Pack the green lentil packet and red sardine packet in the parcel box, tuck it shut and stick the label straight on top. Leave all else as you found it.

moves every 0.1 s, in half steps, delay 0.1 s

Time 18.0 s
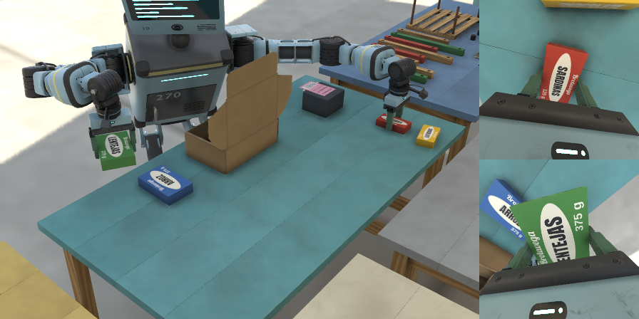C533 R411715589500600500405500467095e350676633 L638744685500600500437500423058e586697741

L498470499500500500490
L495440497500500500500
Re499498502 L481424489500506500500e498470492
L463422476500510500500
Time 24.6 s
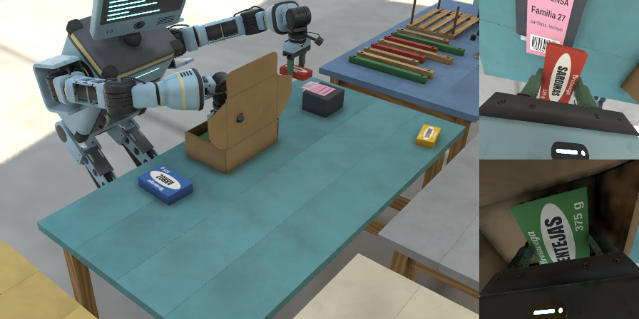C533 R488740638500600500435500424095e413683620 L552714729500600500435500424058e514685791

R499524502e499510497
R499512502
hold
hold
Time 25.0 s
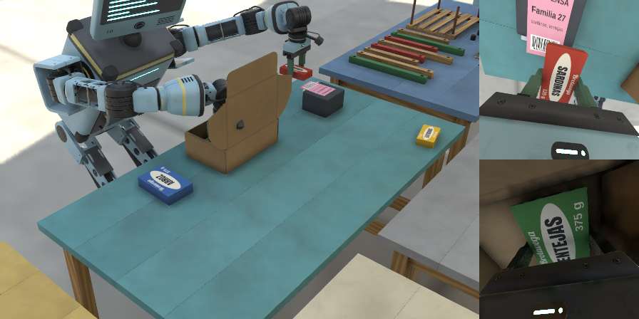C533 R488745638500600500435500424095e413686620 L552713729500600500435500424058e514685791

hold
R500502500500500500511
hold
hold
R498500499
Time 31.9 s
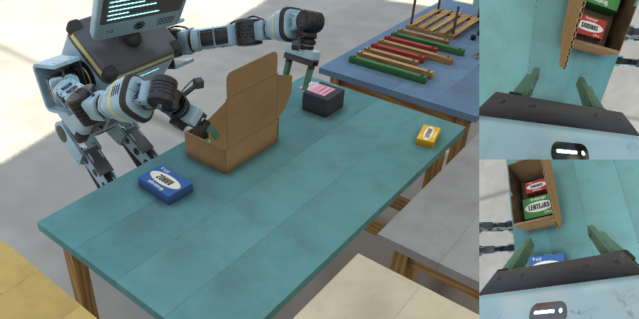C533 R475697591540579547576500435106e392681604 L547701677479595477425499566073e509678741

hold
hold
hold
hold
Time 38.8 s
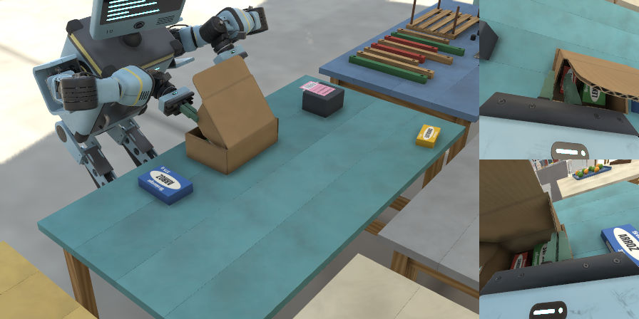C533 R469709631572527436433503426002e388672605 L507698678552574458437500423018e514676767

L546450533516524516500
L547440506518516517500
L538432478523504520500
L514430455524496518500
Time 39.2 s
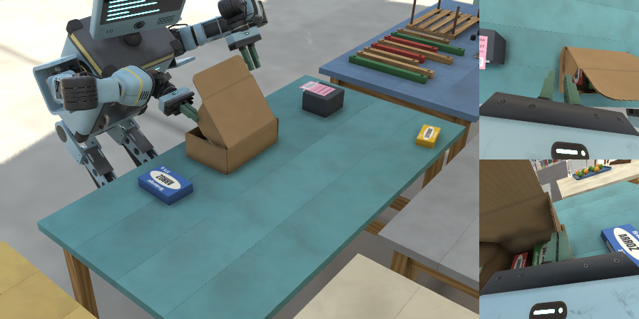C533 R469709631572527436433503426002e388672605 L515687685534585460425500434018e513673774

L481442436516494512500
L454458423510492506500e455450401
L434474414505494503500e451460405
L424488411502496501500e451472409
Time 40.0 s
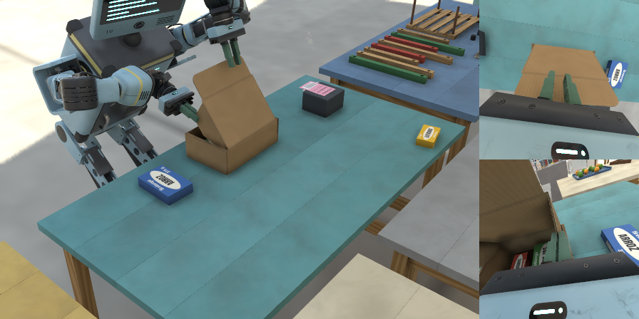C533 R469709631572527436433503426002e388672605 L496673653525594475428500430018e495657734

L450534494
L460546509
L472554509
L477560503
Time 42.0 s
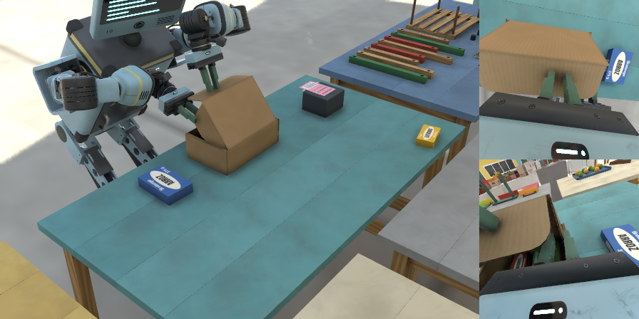C533 R469709631572527436433502426018e388672605 L480691649525593474428500430018e497663730

R485496505500496504500
R474490506502490508500
R468490495511484518500
R468494479518480529500e409506469
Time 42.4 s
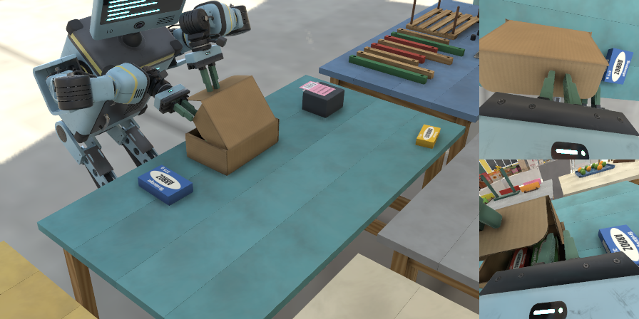C533 R465707632574532440437500422018e384671603 L480691650525593474428500430018e497663730

R473496463525476537500e394514467 L500506500
R479496456527472541500e399516475 L495512504500502500500
R491488451521462535500e413534478 L485522514500504500500
R504484449516454525500 L476530521
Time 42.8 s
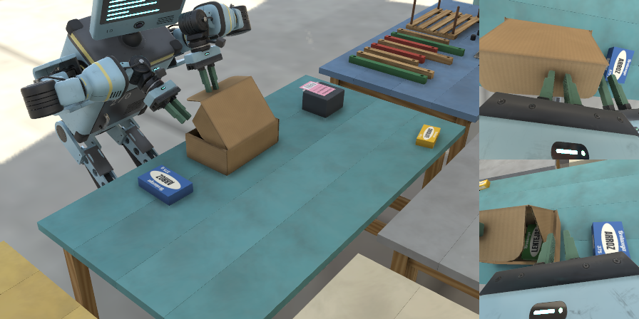C533 R460705622570562466457499410018e359675596 L478693651525593474427500431018e498664731

R515480446507450516500 L476530521500502500500
R520476449502448508500 L478528518
R520478454501450505500 L482526515
R517482459501456503500 L487522511
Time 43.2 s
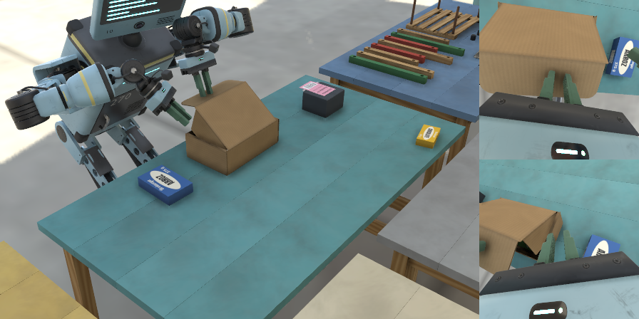C533 R464701611572569495492500400018e352680594 L473699655525593474427500432018e500666732

R510488474500472500500 L493512505
R503496490
L500500500
L500502500499502502500
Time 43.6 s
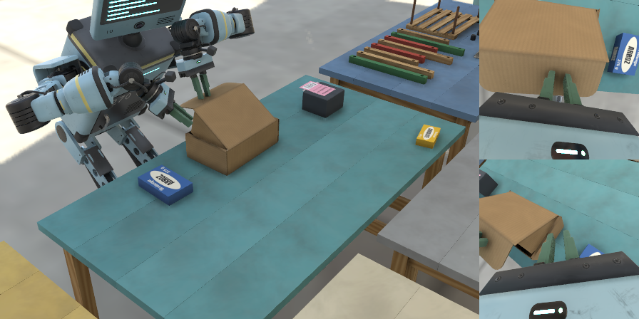C533 R465699607572569503505500400018e353682594 L472701656525593474427500432018e500667732

hold
hold
R522510506519492504540
R547520511539484508540
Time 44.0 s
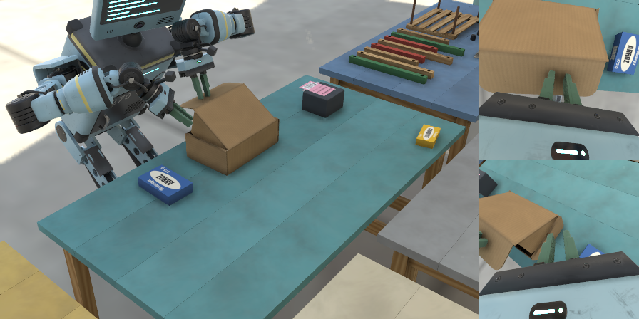C533 R467700608571570508507505400026e355683594 L472701656524593473426500432018e500667733

R564530513552480509540e576528500
R570530515559476510540e595536506
R572526516559478510540e602542515
R571526520555480509540e606542524
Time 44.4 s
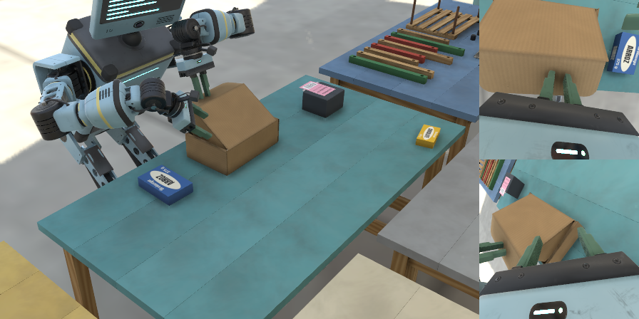C533 R481706611560564547519546413084e375690595 L472701656524593473426500432018e500667733

R576522532543488509500
R582524547529498510500 L500498500
R578530556517504510500 L501494503500500500500
R567536557509506508500 L501484505
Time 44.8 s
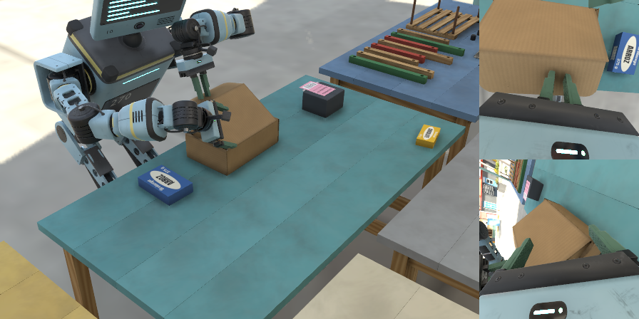C533 R496711619553555564519566427109e391695601 L472700656524593473426500432018e500667732

R545536546e533512519 L502472508
R521536535e513512505 L500464512
R503526523498498496500e495512497 L500464512
R492516514496496495500 L499470509
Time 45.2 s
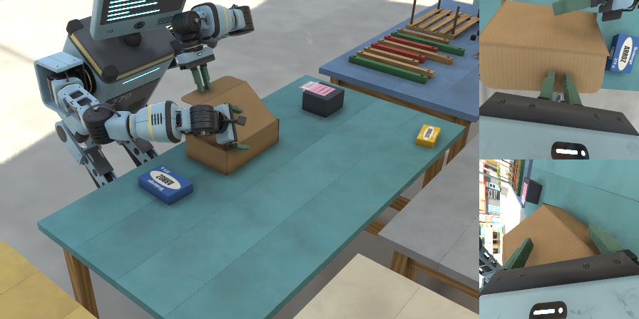C533 R504719629553555565517568429109e400698606 L473694658524593473426500432018e500665734

R492508507 L500480504
hold
hold
hold
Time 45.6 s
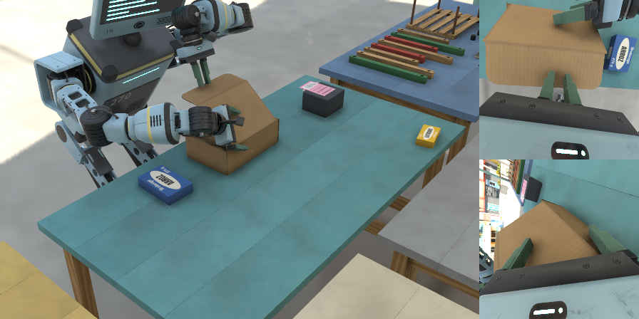C533 R503720630554554565519567428109e398699605 L473691659524593474426500432018e499663735

L497508498
L494516494
L492526493
L492534493e500506496
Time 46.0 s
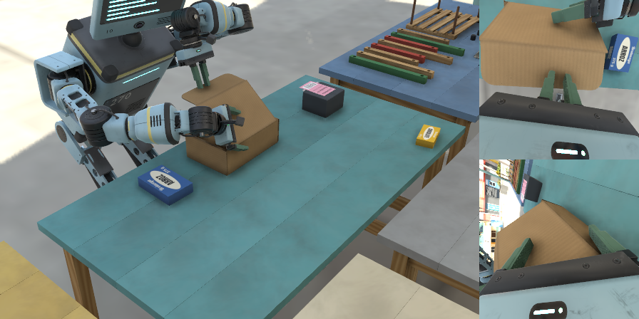C533 R503720630554554565519567428109e398699605 L472693658524593474426500432018e499663734

L495540493e503512495
L499542495e506518494
L502542492
L506538490
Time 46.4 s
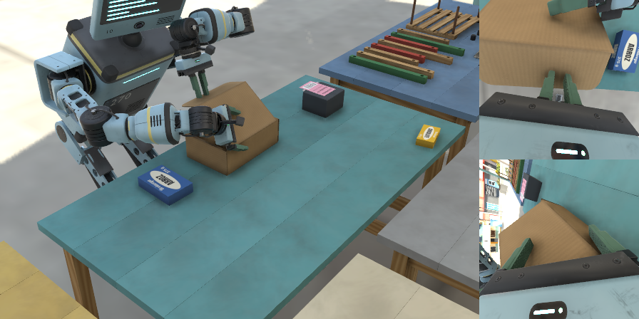C533 R503720630553555565519567428109e398700605 L471701657524593474426500432019e500666733

R501500498498500499500 L511536485
R502500501 L514534483
R502500501501498498500 L518530480
R501500503 L520524477
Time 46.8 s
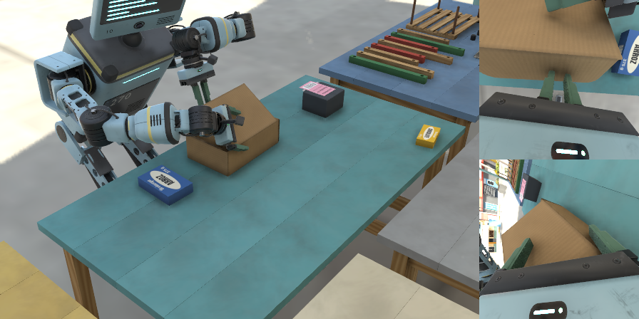C533 R503720630554555564520566427110e398699605 L473708654524593474426500432019e501670732

R501502503500498500500 L519516479
L517508482
L512502491
hold
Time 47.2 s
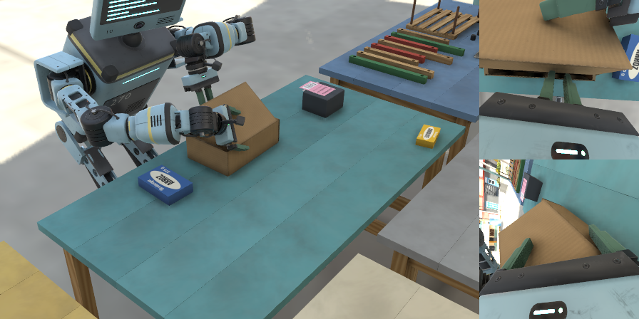C533 R503720630553554565521566428109e398700605 L476711651524594474426500432018e501673730

hold
hold
R496504502496496495500 L503508499
R494506503493492492500 L499518502
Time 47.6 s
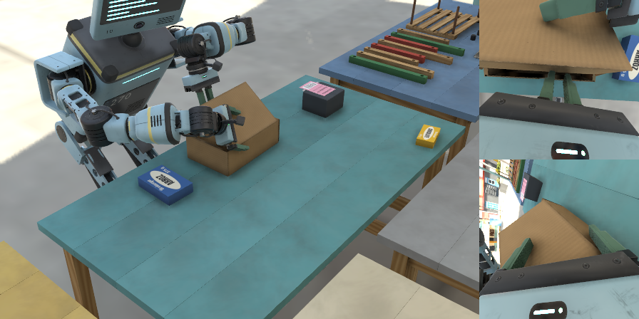C533 R503720630554554565521566428109e398700605 L476711651524594474426500432018e501673730

R492510502490490490500 L498524503
R489510503486488488500 L497526505
R489512503487488486500 L496526507
R490512501487488486500 L492522509e504504505
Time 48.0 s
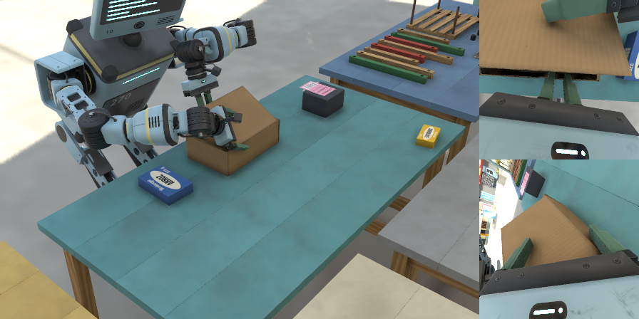C533 R501721631554554565532558425109e396701604 L475716652524594474426500432018e502675730

R490512501486488488500 L489508515e502492508
R490512501488488489500 L488492525e505490515
R490512501488488489500 L492474542499502497500
R491514499486488488500 L499462557498504496500
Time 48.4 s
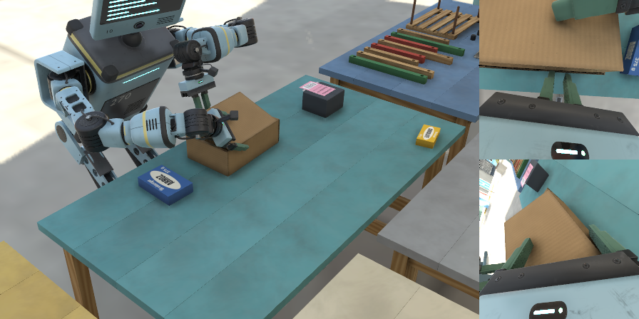C533 R499723631554554565545547424109e394704603 L472716658525593473426500433018e504674734

R490514501484486484500 L525458569498508499500
R488514500483484481500 L553462576500514500500
R489516498483482481500e490506494 L574464579500518500500e540506608
R489516498482484483500 L582466582500520500500e532510617
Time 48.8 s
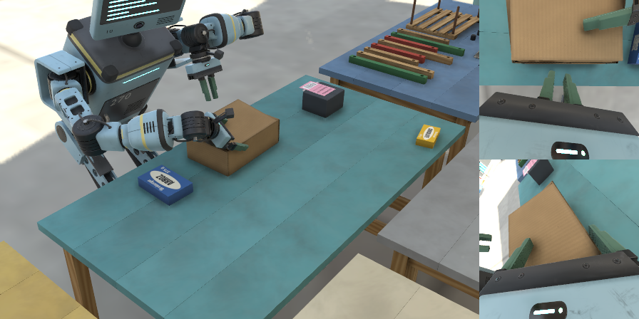C533 R497724631554554565557534425109e392706602 L480709672523593470421500439018e509673746

R491514499484486484500 L586472584503522495500e523512617
R492512498487488486500 L586482584504526484500
R494502494492492491500 L590496584507530467500
R493486492493496496500 L596506582510534455500
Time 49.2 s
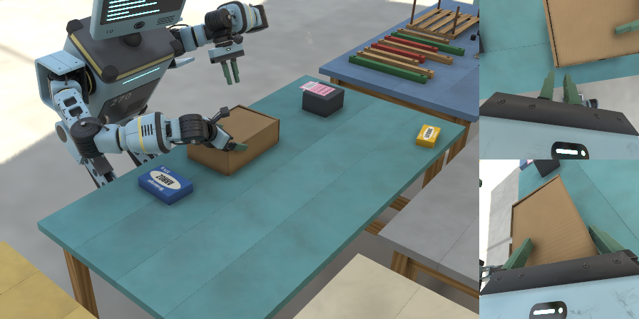C533 R495727631553554565567520429109e390707601 L498704690526591467411509454018e514676772

R481458485490496501500 L597512583511536449500
R464438479484496507500 L597512583511538444500e482538619
R431446476472492516500 L594510581511538444500e470538625
R399464475459490527500 L592510581511538444500
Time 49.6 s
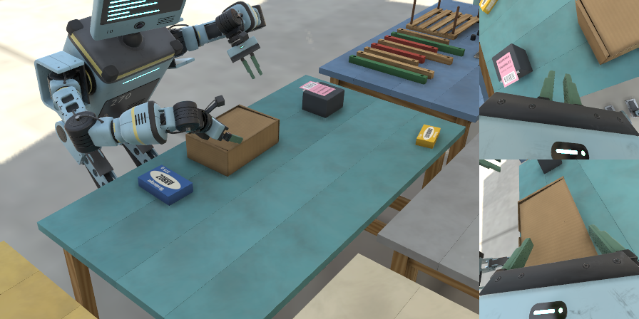C533 R490717627550562561569515429109e388701600 L519706709550579464413547481018e512684796

R381474474452488532500 L592510581510538446500
R374480474448488535500e443430490 L592510581509538445500
R373478473447488536500e446430497 L591510582509538445500
R375476472448488535500e455438502 L586510579510538446500
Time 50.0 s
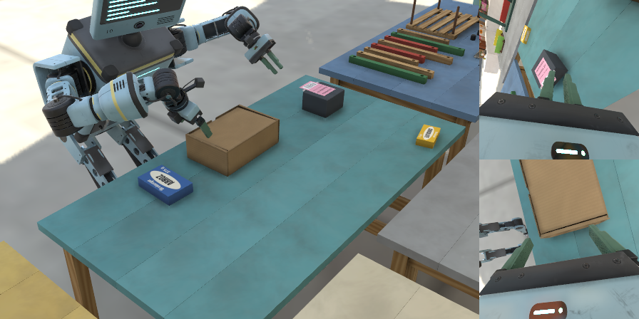C533 R464711621528589536573505431109e377686596 L539708727567557452438578508018e499695824

R390478474454488531500e461454503 L577508567509534452500
R410482476463490527500e472464505 L563506555507528460500
R448490486478494518500 L537504533502516476500
R481498494 L514502512
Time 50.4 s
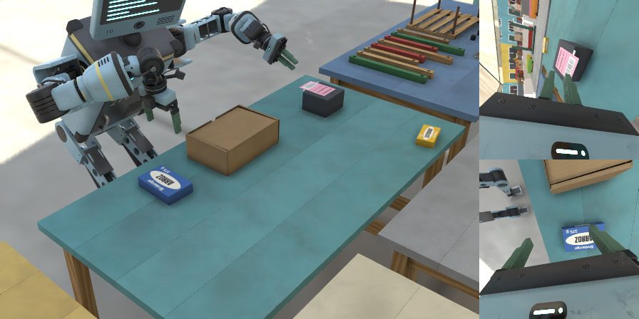C533 R442706615507600507577499436109e366675597 L554710741570538439472593525018e480701841

L502500501
hold
hold
hold
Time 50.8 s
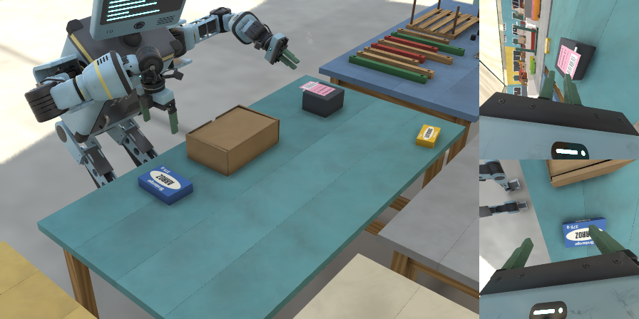C533 R442707615506600507577500437109e366675597 L554710741570537439472593525018e479701842

R502500501500500500460 L506522494500500500522
R502500501500500500460 L513544489500498500500
R500500500500500500460 L519560488
R500500500500500500460 L521562484
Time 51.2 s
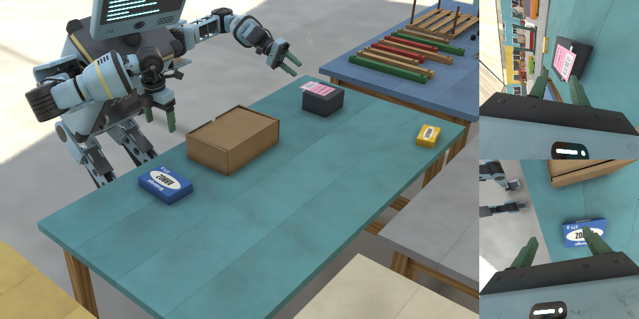C533 R442707615506600507577500437072e367675597 L557718740571537440472593524040e482701840

R500500500500500500460 L522552482
R500500500500500500460 L524536482
R500500500500500500460 L524520479
R500500500500500500471 L522510478
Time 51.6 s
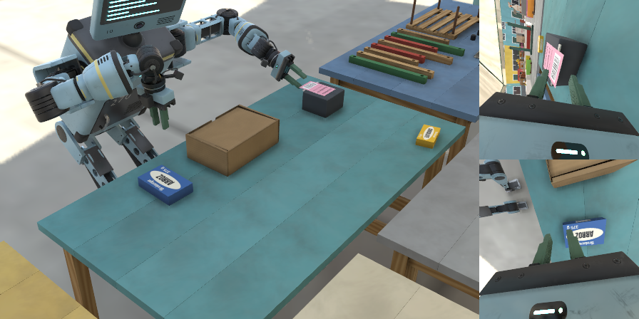C533 R442707615506600507577500437022e367675597 L561726736571537440472593524040e485701837

L519506483
L517504487
L509502492
hold
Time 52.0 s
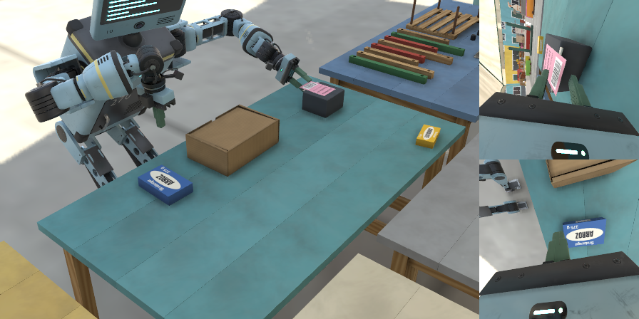C533 R442707615506600507577500437000e367675597 L566727732571537440472593524040e490701833

hold
L499500502500498500460
hold
hold
hold
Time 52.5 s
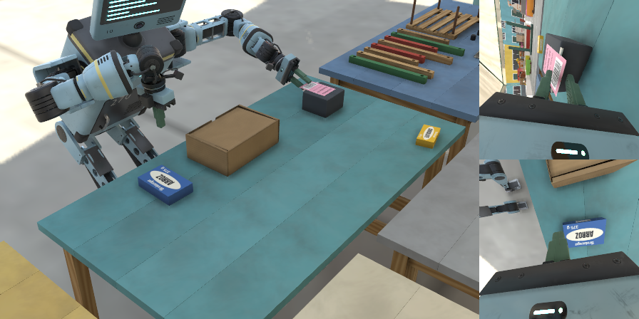C533 R442707615506600507577500437000e367675597 L566727733571537441472593524021e491701833

L500502500
hold
L500516500
L500508500
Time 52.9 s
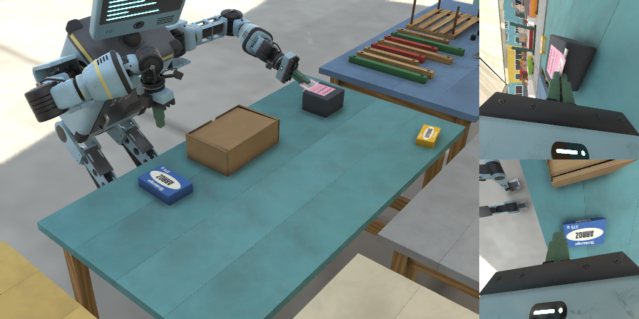C533 R442707615506600507577500437000e367675597 L566725732572535440473594522002e490700833

L499496502
L499482502
L499462502
L495444504
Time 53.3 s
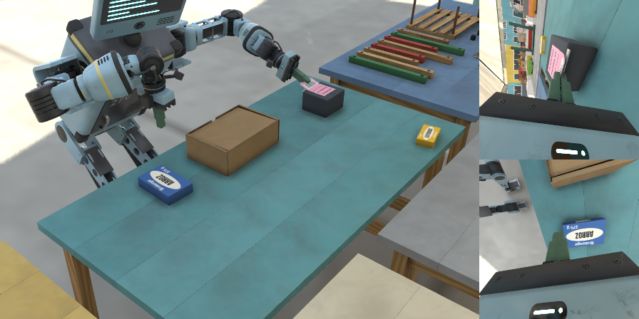C533 R442707615505600507577500437000e367675597 L566723732571536440472593523000e490700833

L491434504
L480432495
L468434484
L452448463
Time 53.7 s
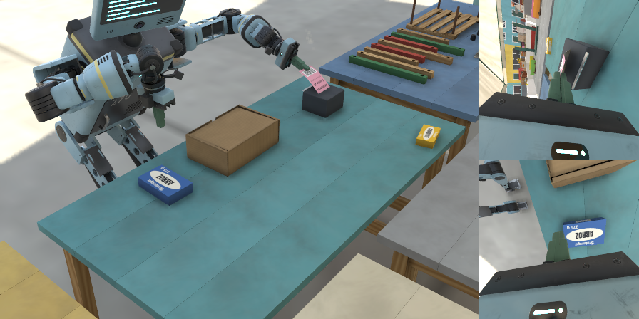C533 R442707615506600507577500437000e367675597 L563709733571537441471593524000e490699833

L438466444
L429482427
Re502500501 L423494417e547478442
L421498413
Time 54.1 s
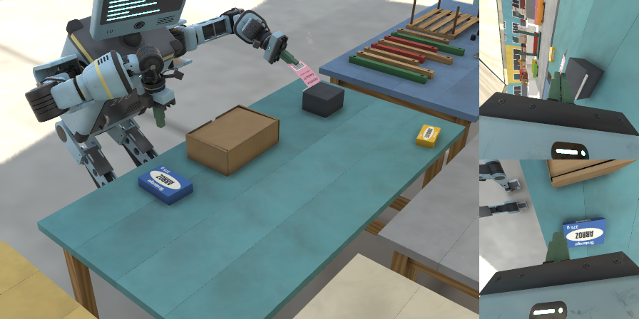C533 R442707615506600507577500437000e367675597 L551701721571537441471593524000e496697827

L419494412
L421500413502500501500
L422498411e549468387
L422498411e540464378
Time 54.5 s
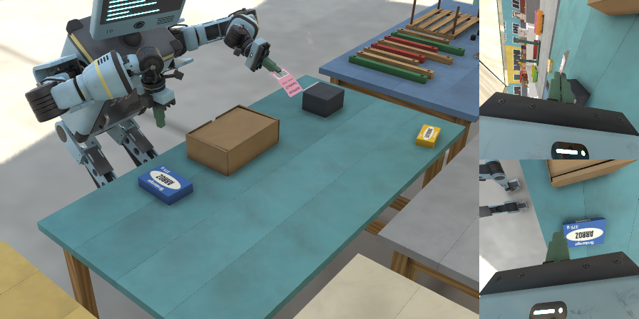C533 R442707615506600507577500437000e367675597 L531701699571538441471593524000e511690803

L421498413e530466372
L419498412
L421498413
L421498413
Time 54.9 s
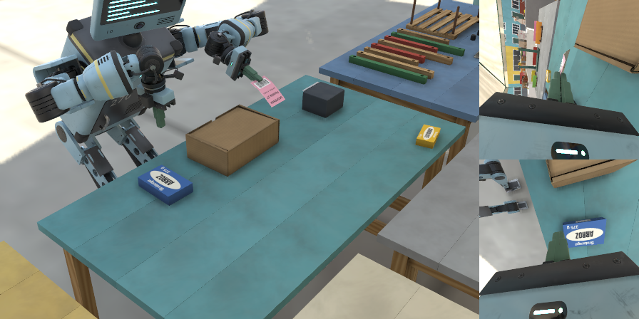C533 R442707615505600507577500437000e367675597 L517700682571538441471593524000e515684781

L421498413e481474365
L421498416e469478369
L426496421498500499500e464482385
L438498432
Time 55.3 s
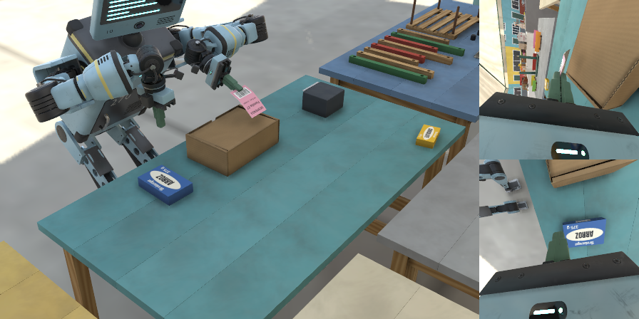C533 R442707615506600507577500437000e367675597 L500700663571538441471593524000e513680752

L454498448
L474500473500500500500
L491500492
hold
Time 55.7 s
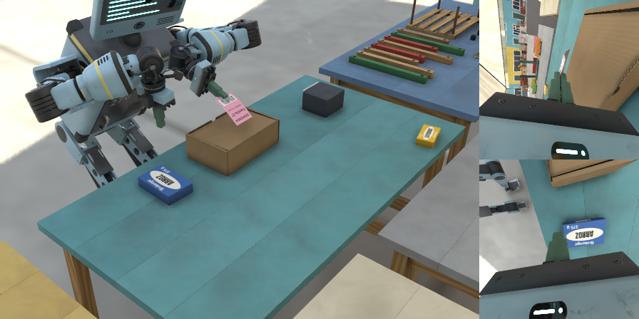C533 R442707615506600507577500437000e367675597 L489699652572538441471593524000e507678736

hold
R531502506501500498500 L505524496
R568504514 L508550493
R599506520504500498500e589492526 L510560494
